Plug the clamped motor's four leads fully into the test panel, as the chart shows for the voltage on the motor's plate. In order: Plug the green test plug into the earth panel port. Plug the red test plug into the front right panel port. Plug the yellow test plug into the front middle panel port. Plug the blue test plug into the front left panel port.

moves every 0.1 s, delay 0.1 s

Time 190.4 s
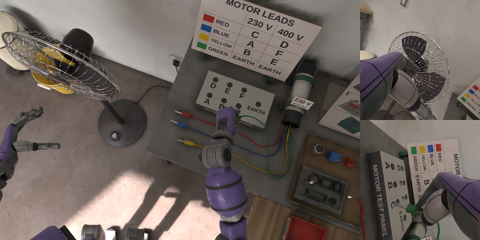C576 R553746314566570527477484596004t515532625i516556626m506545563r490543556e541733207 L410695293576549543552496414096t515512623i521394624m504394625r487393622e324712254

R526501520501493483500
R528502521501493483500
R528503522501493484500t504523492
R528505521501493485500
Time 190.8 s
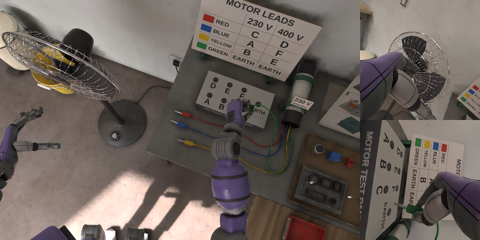C576 R565746324578551536464491593004t515532625i516556626m506545563r490543556e539734211 L410695293576549543552496414096t515512623i521394624m504394625r487393622e324712254

R526509519501494486500
R521512516501496489500
R514515511501498494500
R507516506
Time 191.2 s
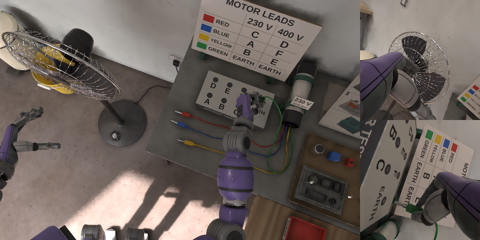C576 R576750332583536542456498590004t517532625i516556626m506545563r490543556e537735217 L410695293576549543552496414096t515512623i521394624m504394625r487393622e324712254

R503510502t501520493i503482492
Rt501514496i502488496r500501500
R500500500t501512497i502490497
hold
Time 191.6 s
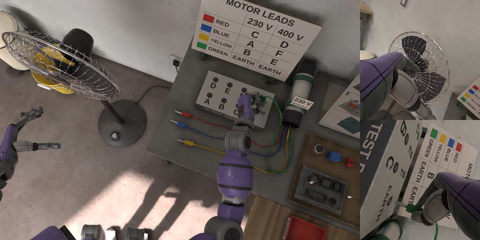C576 R577753332583535542456498590004t517532625i516557626m506545563r490544555e535736218 L410695293576549543552496414096t515512623i521394624m504394625r487393622e324712254

Rt500511497i502488496
hold
hold
R501503498
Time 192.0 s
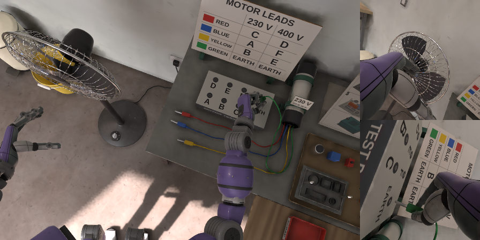C576 R577753333583536542456498590004t517532625i516557626m506545563r490544556e535736218 L410695293576549543552496414096t515512623i521394624m504394625r487393622e324712254

R502506497
R501506498
R500507499
R499508500
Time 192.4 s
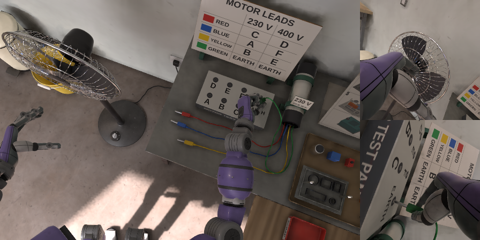C576 R578756332583535542456498590004t517532625i516557626m506545563r490544556e535737218 L410695293576549543552496414096t515512623i521394624m504394625r487393622e324712254

R499507501
hold
R500501500
hold
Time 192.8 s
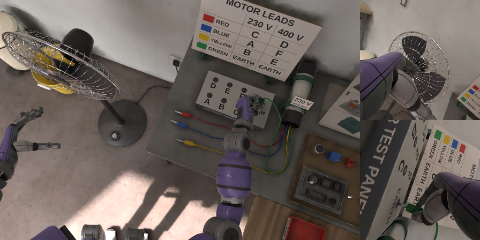C576 R578758332583536542456498590004t516532625i516557626m506545563r490544556e534738218 L410695293576549543552496414096t515512623i521394624m504394625r487393622e324712254

hold
hold
R500502501t501514496i503484494
R499504501i503483493
R499506500t501515495
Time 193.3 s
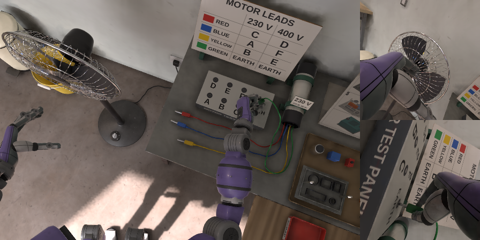C576 R578758332583535542456498590004t516532625i517557626m506545563r490544556e534739218 L410695293576549543552496414096t515512623i521394624m504394625r487393622e324712254

R500508500
R501511500t502519493i503482492
R501513500t503522492i504479491
R500513500t504525491i505476489
